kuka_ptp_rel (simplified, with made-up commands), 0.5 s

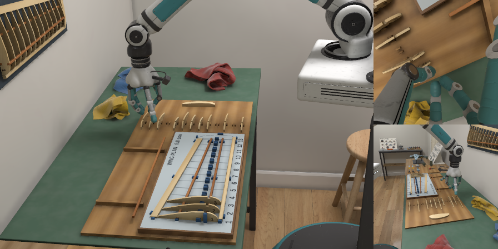R joints -19 48 82 2 51 -3, 648 210 90, -2 3 -100, 94 35 -1, 12, tips 0 -14 147, 112 -36 130, 8 11 146, -8 11 146, -112 -37 129. Torso joints 718. Base. Camera -86 1622 840, 34 -82 -46, -93 -36 -5

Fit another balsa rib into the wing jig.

PTP_REL {A1 2.82, A2 5.11, A3 -4.70, A4 -1.31, A5 -0.90, A6 5.53}
GRIP(12.1)
